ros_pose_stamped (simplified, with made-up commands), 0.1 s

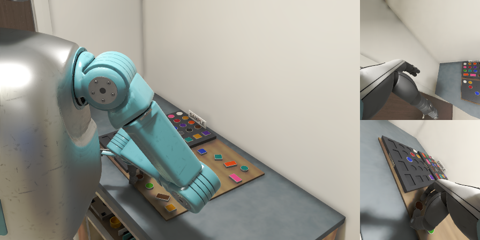R 333 -233 10, 0 0 -100, 94 -34 0, 17, tips 17 24 106, 17 70 108, 7 43 74. L 473 -8 598, 0 0 -100, -100 0 0, 96, tips 15 12 123, 21 -106 124, 4 -106 125. Base. Camera -668 -440 830, 86 7 -51, 10 -99 3
right_pose: {position: {x: 0.3331, y: -0.2326, z: 0.0101}, orientation: {x: 0.817, y: 0.576, z: -0.001, w: 0.001}}
right_gripper: {position: 0.0172}
right_thumb: {thumb_x: 0.0168, thumb_y: 0.0244, thumb_z: 0.1065}
right_index: {index_x: 0.0168, index_y: 0.0700, index_z: 0.1081}
right_middle: {middle_x: 0.0066, middle_y: 0.0433, middle_z: 0.0737}
left_pose: {position: {x: 0.4726, y: -0.0083, z: 0.5984}, orientation: {x: 0.707, y: -0.707, z: 0.000, w: 0.000}}
left_gripper: {position: 0.0960}
left_thumb: {thumb_x: 0.0152, thumb_y: 0.0120, thumb_z: 0.1231}
left_index: {index_x: 0.0212, index_y: -0.1057, index_z: 0.1242}
left_middle: {middle_x: 0.0041, middle_y: -0.1062, middle_z: 0.1253}
base: {forward: 0.0000, left: 0.0000, turn_left: 0.000}

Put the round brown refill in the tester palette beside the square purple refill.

right_pose: {position: {x: 0.3331, y: -0.2326, z: 0.0081}, orientation: {x: 0.817, y: 0.576, z: -0.001, w: 0.001}}
right_gripper: {position: 0.0174}
right_thumb: {thumb_x: 0.0167, thumb_y: 0.0245, thumb_z: 0.1064}
right_index: {index_x: 0.0166, index_y: 0.0701, index_z: 0.1080}
right_middle: {middle_x: 0.0066, middle_y: 0.0433, middle_z: 0.0738}
